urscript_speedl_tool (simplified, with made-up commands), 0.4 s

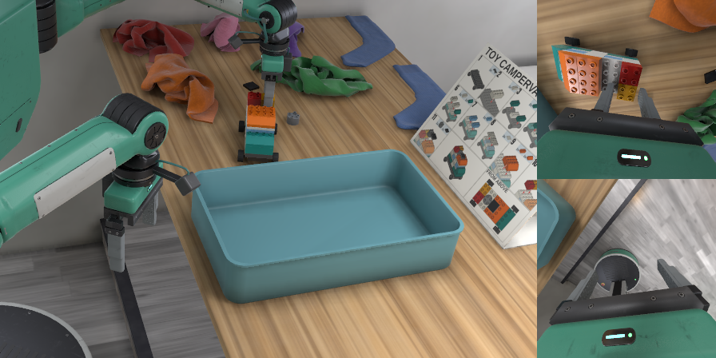R -128 799 949, 0 100 0, -28 0 -96, 110. L 93 923 1656, 1 100 -1, -1 1 100, 45. Base. Camera 1025, 6 57 82, 99 -10 0

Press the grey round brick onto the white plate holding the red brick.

right: speedl(in_tool([0.000, 0.000, 0.000, 0.00, 0.00, 0.00]), a=5)
right: rq_move(0)
left: speedl(in_tool([0.000, 0.000, -0.008, 0.00, 0.00, 0.00]), a=5)
left: rq_move(150)
set_base([0.000, 0.000, 0.000])
